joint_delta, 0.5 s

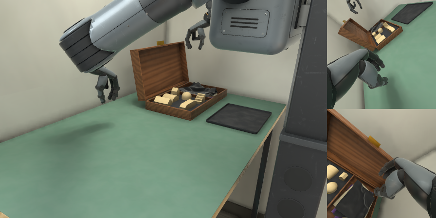R joints -8 52 25 104 58 -74 -5, 483 -565 1041, 0 0 -100, 100 -2 0, 40, tips 17 19 123, 26 75 125, 6 75 125, -13 40 67. L joints 45 33 -54 86 81 -62 -46, 550 8 901, -1 0 -100, 3 100 0, 30, tips 17 -24 123, 26 -70 125, 6 -70 125, -13 -40 67. Torso joints 761. Base. Camera -128 745 1224, 48 -81 -34, -85 -52 4

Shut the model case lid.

R597547448501499449577501t500500500i500500500m500500500r500500501 L500500500499500500499499t500500500i500500500m500500500r500500500 B500500500
